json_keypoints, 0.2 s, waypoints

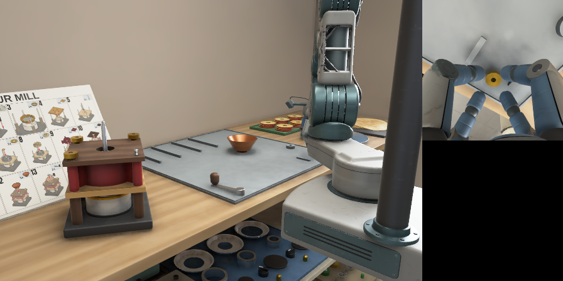R 355 -312 56, 1 0 -100, -16 -99 0, 38, tips 0 -29 158, 29 0 158, 0 28 158, -29 0 158. Base. Camera -265 817 397, 68 -69 -26, -71 -70 0
{"arm": {"points": [354.8, -312.0, 175.7, 360.1, -283.4, 55.7, 350.9, -340.6, 55.7], "thumb": [0.0, -28.5, 157.6], "index": [28.6, 0.0, 157.5], "middle": [0.0, 28.4, 157.8], "ring": [-28.7, 0.0, 157.6]}, "base": [0.0, 0.0, 0.000]}

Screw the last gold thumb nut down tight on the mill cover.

{"arm": {"points": [354.9, -313.4, 179.6, 362.1, -284.7, 59.7, 347.4, -340.7, 59.4], "thumb": [0.0, -28.6, 157.6], "index": [29.5, 0.0, 157.4], "middle": [0.0, 28.2, 157.8], "ring": [-28.5, 0.0, 157.7]}}
